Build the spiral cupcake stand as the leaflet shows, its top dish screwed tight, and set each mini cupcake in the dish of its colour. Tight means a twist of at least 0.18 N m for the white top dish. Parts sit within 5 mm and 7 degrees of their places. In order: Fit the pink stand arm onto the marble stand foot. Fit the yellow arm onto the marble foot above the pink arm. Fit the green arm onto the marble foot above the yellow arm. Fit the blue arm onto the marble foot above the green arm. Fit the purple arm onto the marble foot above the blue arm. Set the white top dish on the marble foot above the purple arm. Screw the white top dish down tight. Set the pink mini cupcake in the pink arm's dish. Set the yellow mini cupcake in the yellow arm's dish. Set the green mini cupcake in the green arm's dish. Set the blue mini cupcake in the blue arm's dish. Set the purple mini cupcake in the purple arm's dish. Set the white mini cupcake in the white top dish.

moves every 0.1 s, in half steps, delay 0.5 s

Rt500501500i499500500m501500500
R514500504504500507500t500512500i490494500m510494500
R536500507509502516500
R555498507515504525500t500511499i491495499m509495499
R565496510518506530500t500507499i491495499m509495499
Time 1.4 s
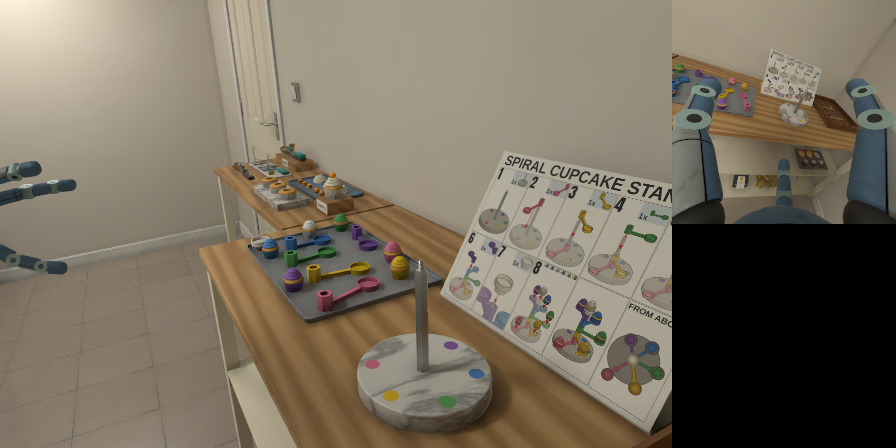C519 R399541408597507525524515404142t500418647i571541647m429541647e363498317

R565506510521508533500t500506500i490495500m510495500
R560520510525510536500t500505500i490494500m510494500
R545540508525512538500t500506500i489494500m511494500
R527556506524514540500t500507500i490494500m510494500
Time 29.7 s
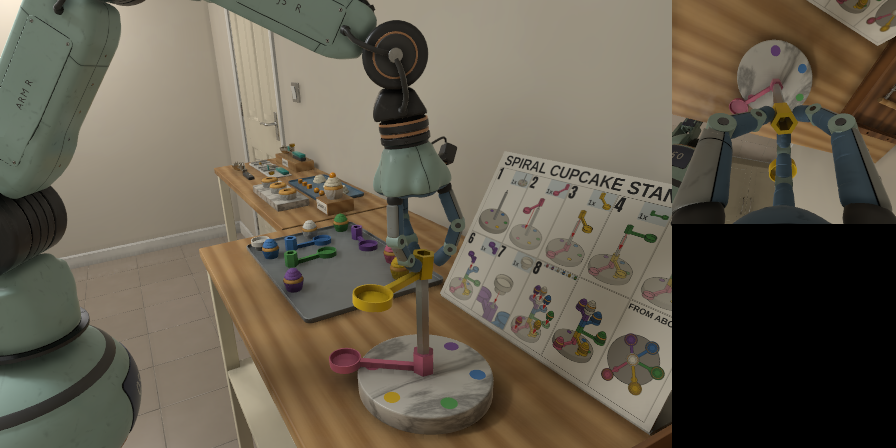C519 R523566395511599496530493405022t500479646i517510646m485508646e437468404

R501542504465504495500
R503544503467504496500
R503548501469502496500t500506498i492492495
R504552499480502496500
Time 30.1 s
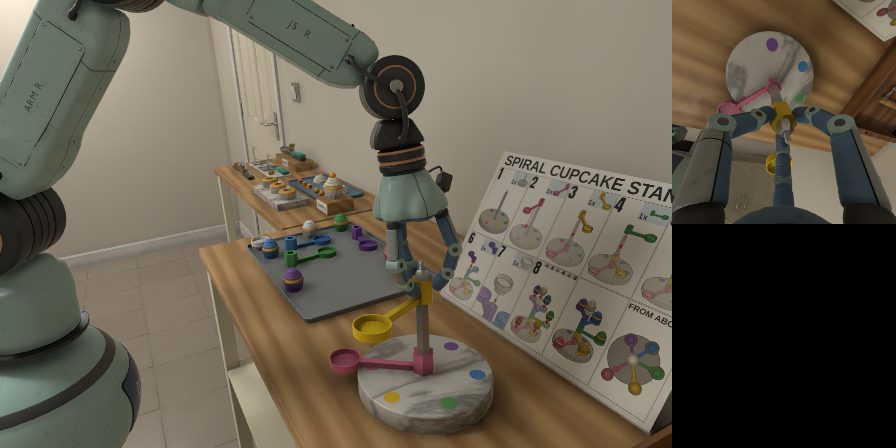C519 R523575395512597481530478407022t500479646i516510646m484507647e440470409

R503558497
R504550494t500504500i491491495m513492492
R504534494
R503518497
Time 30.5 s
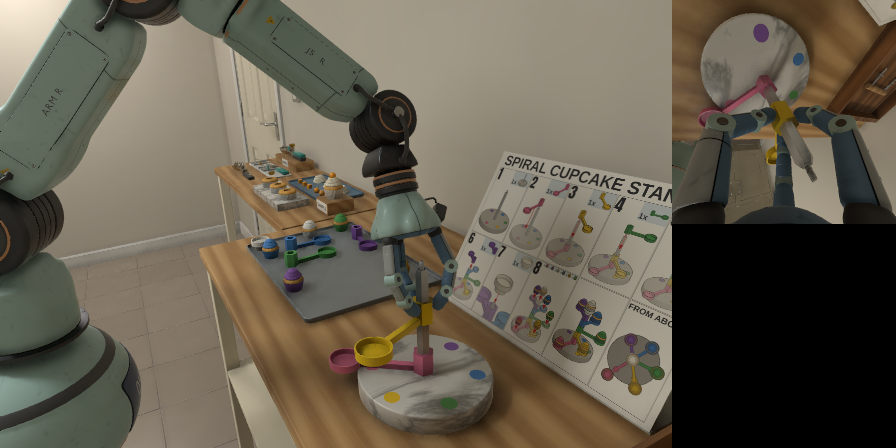C519 R523584396514590458527456415022t500482644i517512646m484509648e445475415

hold
R504508494
Rt500502501m514491493
Ri493493496m511493494
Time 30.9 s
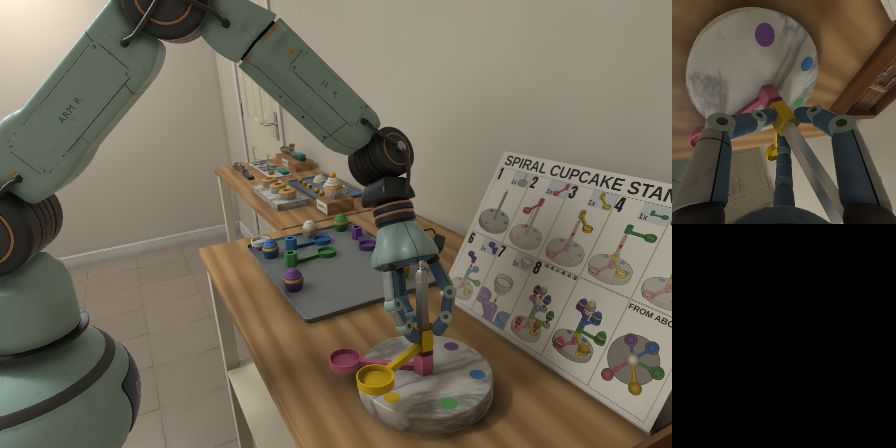C519 R523594397515587453526451417023t500482644i517512646m483510648e450480417

Rt500501500i498498499m504498498
R504508494497502499500t500499500i501501500m499501500
R503506495t500497500i503501500m497502500
R501502497498500501500t500495501i505502500m496502500
R500498500t500482502i513506500m485508499
R498490507t500479502i512505500m487507499
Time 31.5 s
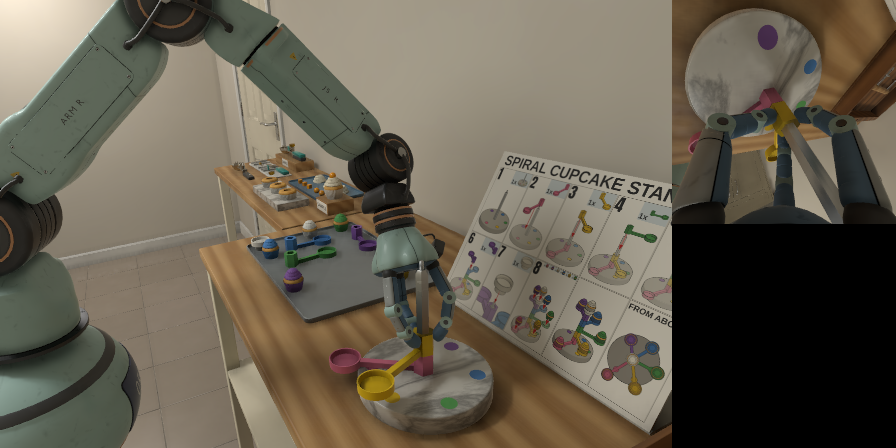C519 R523594397515587453526451417023t500482644i517512646m483510648e450480417

R493474523500498500500t500486502m491504499
R486460540501496502500t500498501i504501500
R471462566503488508500
R458474590505478515500
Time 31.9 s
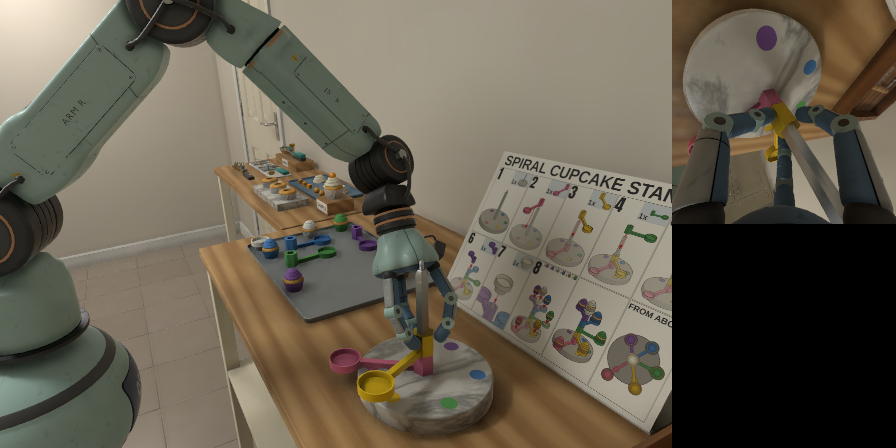C519 R523595396515587452526450417031t500478644i520514647m479513648e450480417

R449490601509468520500
R446502602512460523500
R445508601515454525500
R445508601515452525500
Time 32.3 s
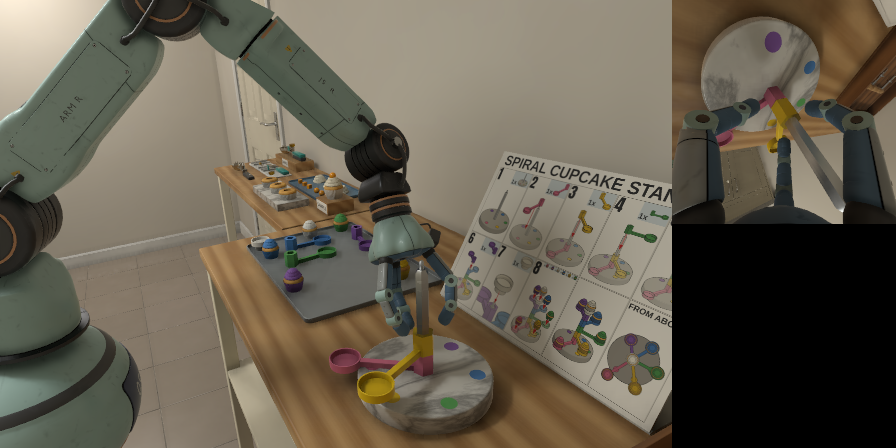C519 R521589403515587453529451418057t500462646i531518647m469518647e445476420

R446508598514450523500
R447510600515446520500
R446510598517446520500
R446508596519444519500
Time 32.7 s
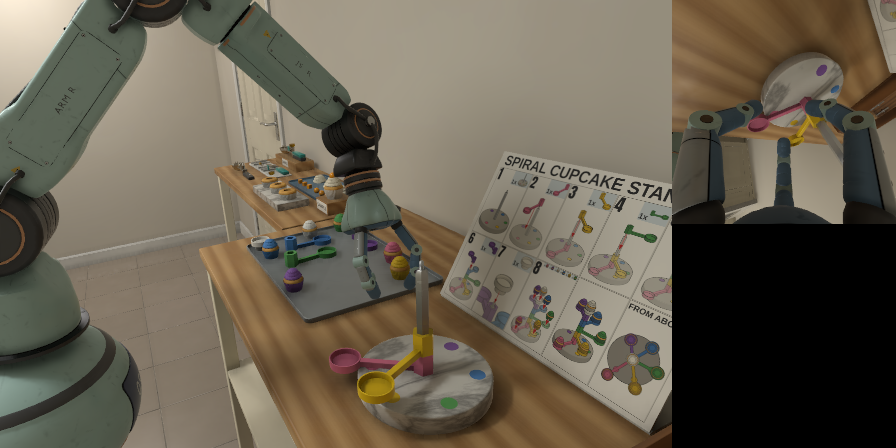C519 R510587426513592463556462426056t500464646i531518647m469518647e438472427

R446508596520444515500
R447510595519444513500
R448510597518444511500
R447510600520444508500
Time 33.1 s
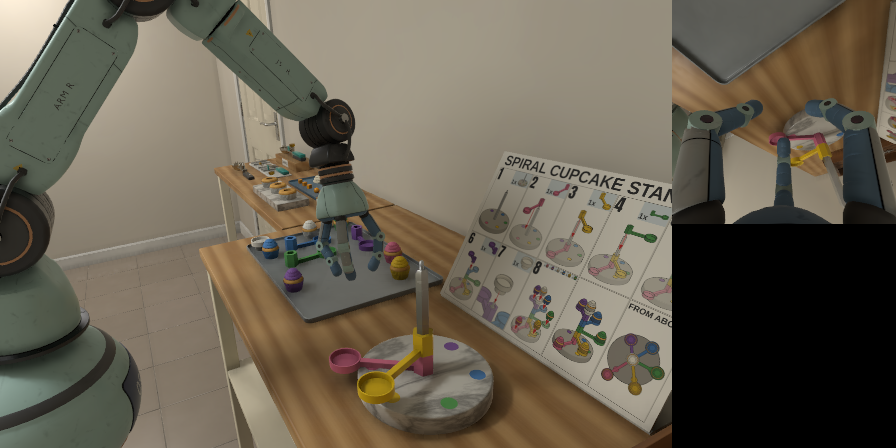C519 R498589448510597477585479452056t500464646i531518647m469518647e433470432

R445510601519446506500
R447510600518448504500
R448510597520452502500
R451508592517458501500
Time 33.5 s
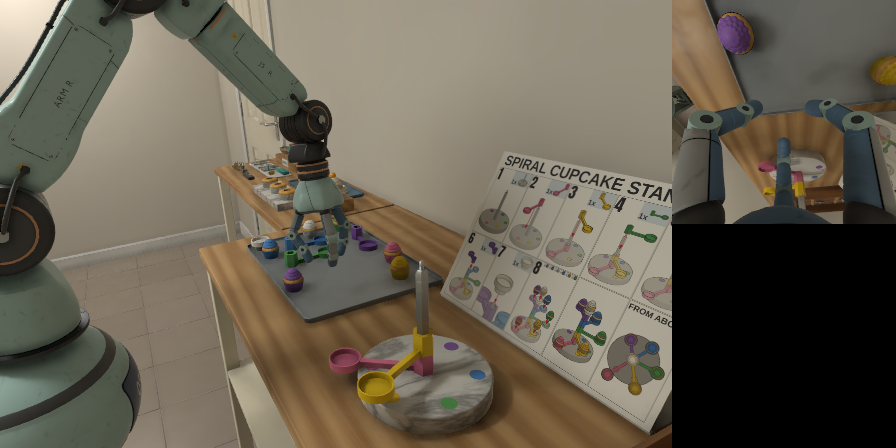C519 R486591469506600493599493490056t500464646i531518647m469518647e429469437

R458506577515468499500
R470506556510478499500
R484504533506486500500
R492502515
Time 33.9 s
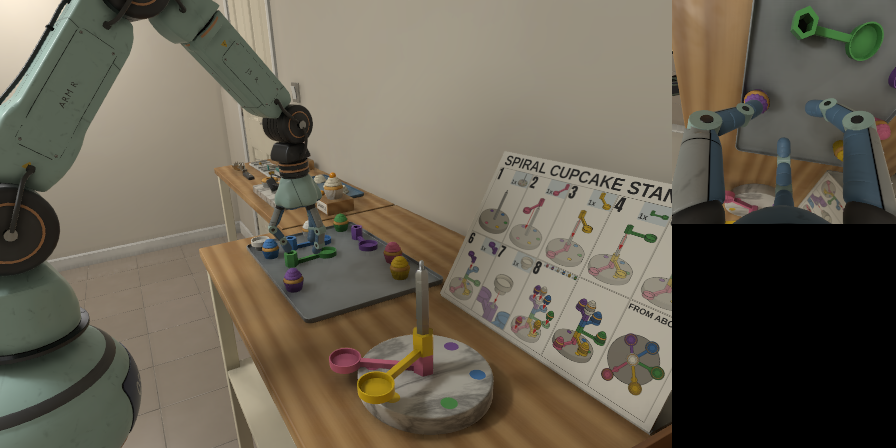C519 R474593492502600507596496529056t500464646i531518647m469518647e426470443

R497500505503498501500
R499500503
hold
hold
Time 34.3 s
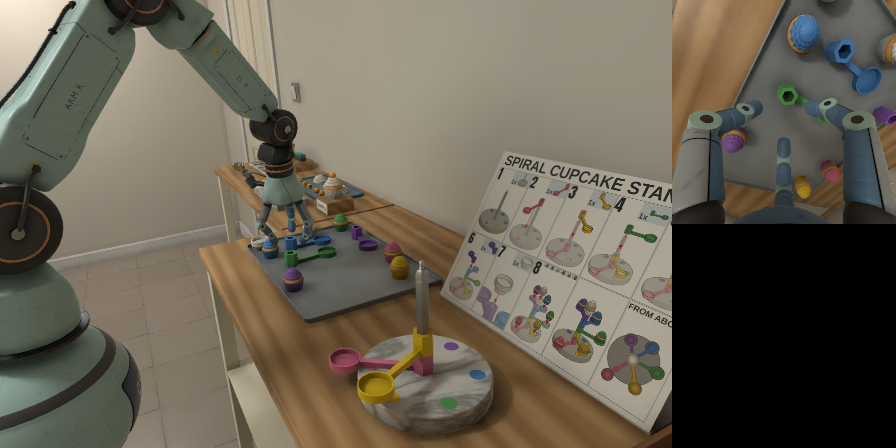C519 R465594507501599516587492548056t500464646i531518647m469518647e424472448

hold
R501522502t500505500i496497500m505497500
R502542506
R503548508i496497500
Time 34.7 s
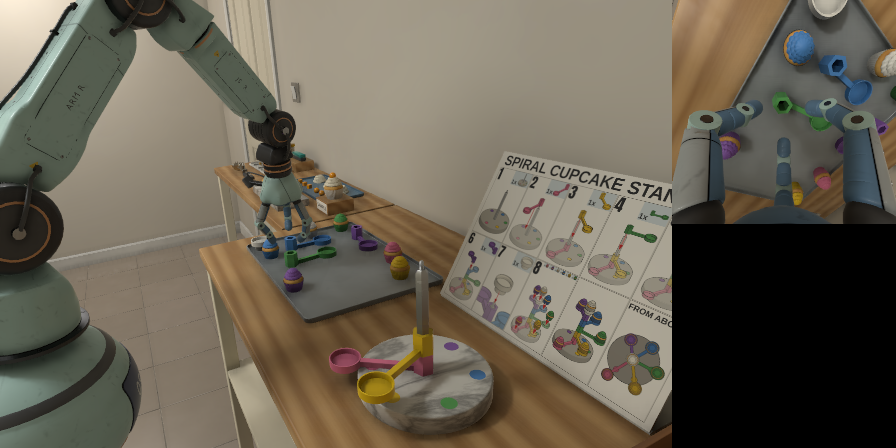C519 R465594508500598517586492550056t500464646i531518647m469518647e424472448

R502544506t500504500i496498500m505497500
R501538502t500504500i496498500m505497500
R500530500t500504500i496498500m505497500
R500518500t500504500i496498500m505497500
Rt500504500i496498500m505497500
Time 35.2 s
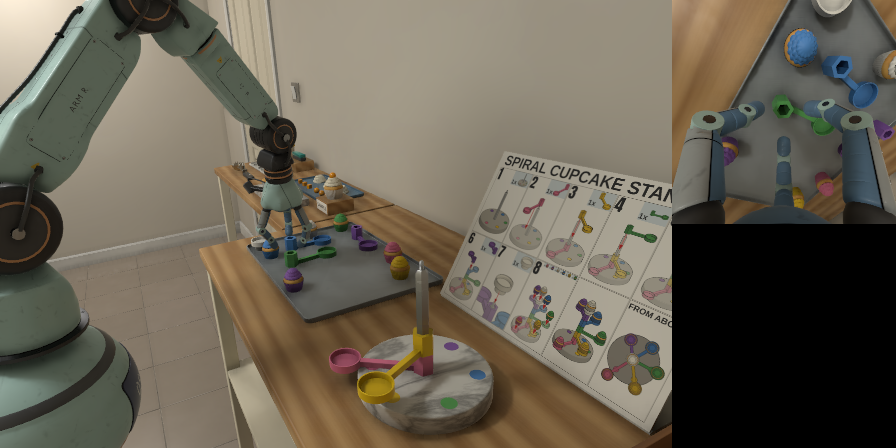C519 R465600509499598517586492550048t500468646i528516647m472516647e427476451

Rt500504500i496498500m505497500
Rt500504500i496497500m505497500
Rt500504500i496497500m505497500
Rt500504500i496497500m505497500
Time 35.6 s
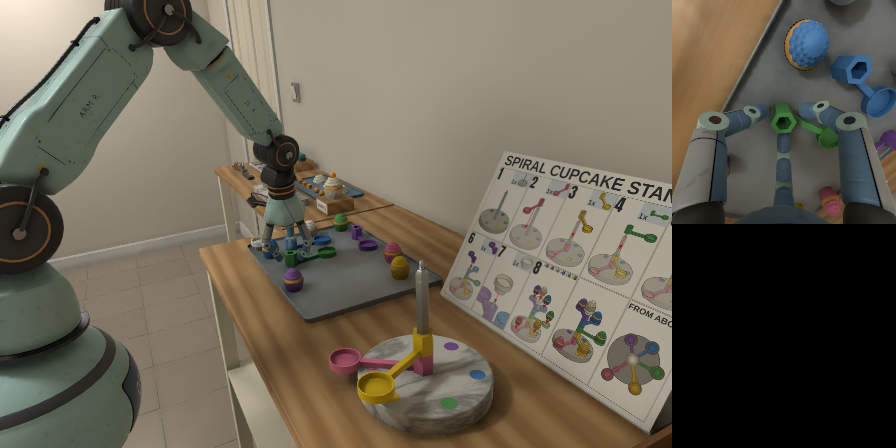C519 R465608509499599517586492550037t500473646i524514647m478513647e429480454

Rt500499500i498499500m501500499
Rt500503499i495498498m505497497
Rt500506497i491495495m509495495
Rt500509496i488494494m512493494
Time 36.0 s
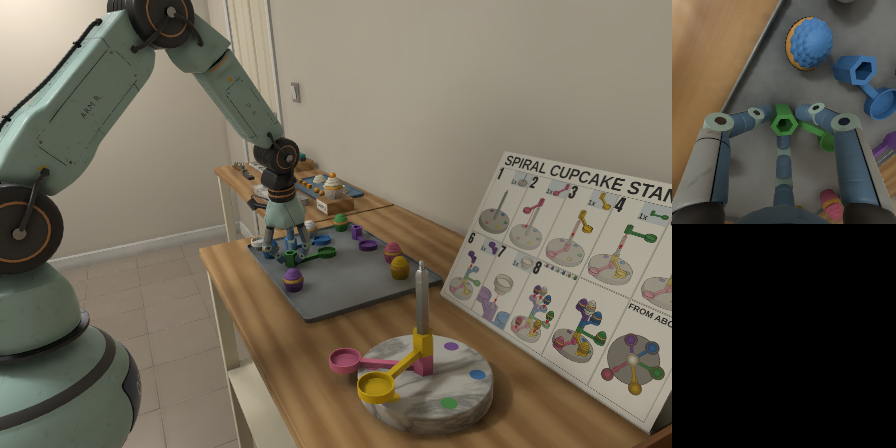C519 R465608509500598517586492550027t500478646i519511647m483510647e429479454

hold
Ri490494495
R499494498
R504464492500504500500
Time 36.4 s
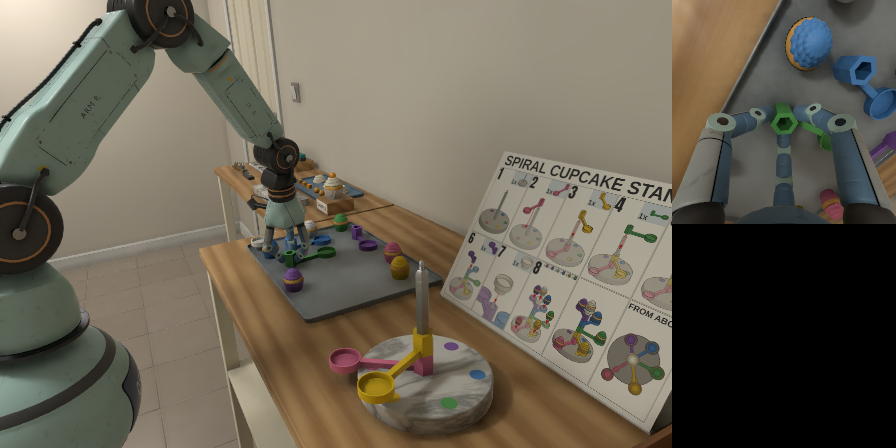C519 R465608509500598517586492550023t500479646i518510647m484509647e429479454

R508432480500508500500
R517414456500518500500
R527408436500530500500
R534410423500538500500
R537416420500540500500
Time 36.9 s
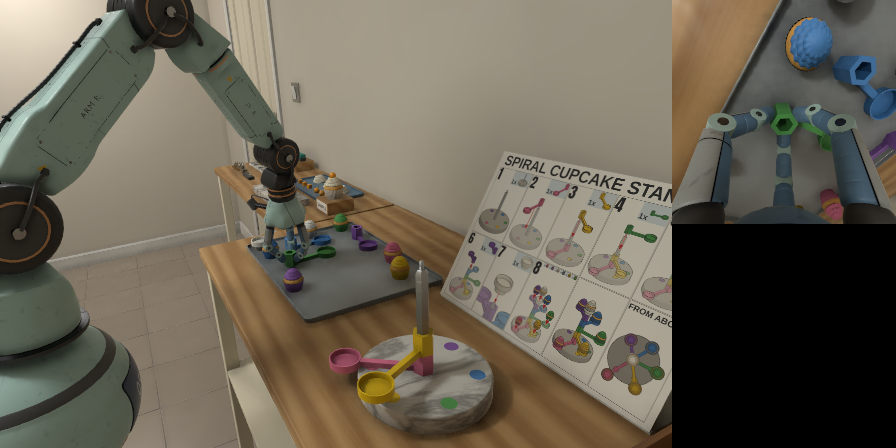C519 R465607509500598517587492549022t500479646i517509646m485508646e428477452

R537416420500542500500
R538416418498546501500
R539420413498548501500
R540428411500548500500
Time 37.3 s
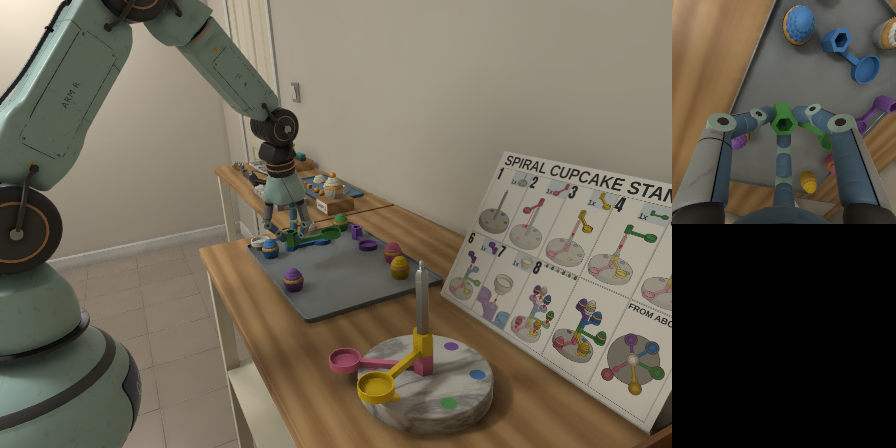C519 R470587499503598518594491534022t500479646i517509646m485508646e421466438

R544440405500550500500
R549454399500550500500
R550472397498550501500
R551486394498550501500
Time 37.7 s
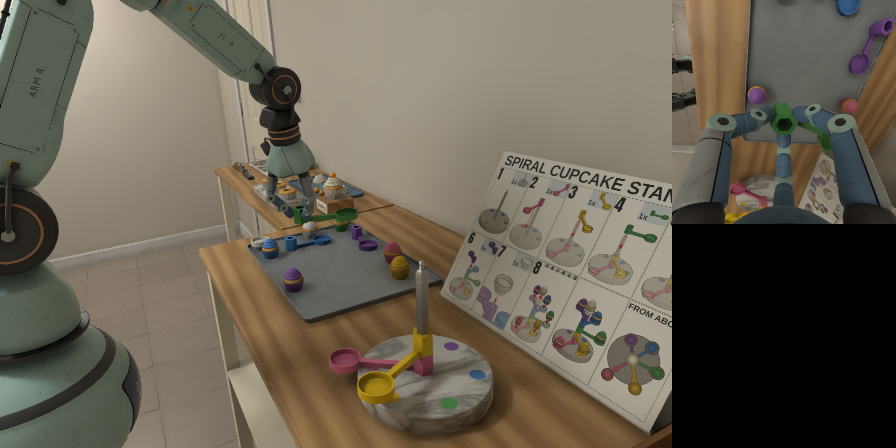C519 R478569481508598516600491501022t500479646i517509646m485508646e413458425

R553494392500548500500
R553498387499550498500
R552502390497548499500
R553502392497546499500
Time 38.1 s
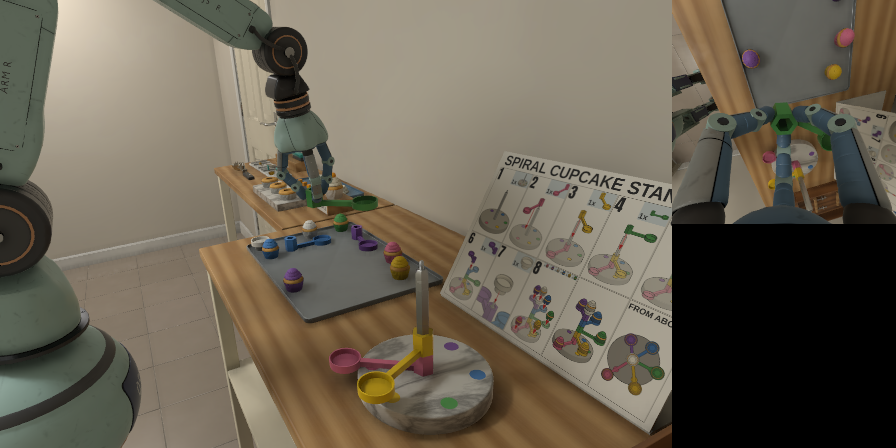C519 R488557459514598513593492464022t500479646i517509646m485508646e409455416

R554502391499544498500
R555502387499544498500
R552502390500542500500
R549502399498536501500
